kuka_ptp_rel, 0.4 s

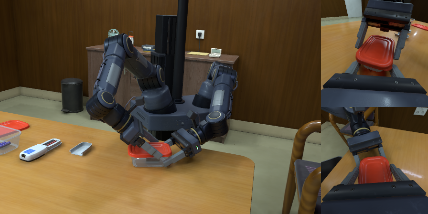R joints 38 47 3 57 29 81 64, 559 -398 53, 24 73 -64, 95 -31 0, 93. L joints -34 94 -4 26 60 49 86, 563 -378 20, -3 -91 -41, -100 3 0, 76. Torso joints 337. Camera 1350 -780 468, -85 42 -30, 43 90 5

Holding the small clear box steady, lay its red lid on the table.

R: PTP_REL {A1 -0.18, A2 -0.37, A3 -0.01, A4 -0.04, A5 0.01, A6 0.26, A7 0.35}
R: GRIP(86.1)
L: PTP_REL {A1 0.01, A2 -0.14, A3 0.01, A4 0.24, A5 0.02, A6 -0.14, A7 0.01}
L: GRIP(69.8)
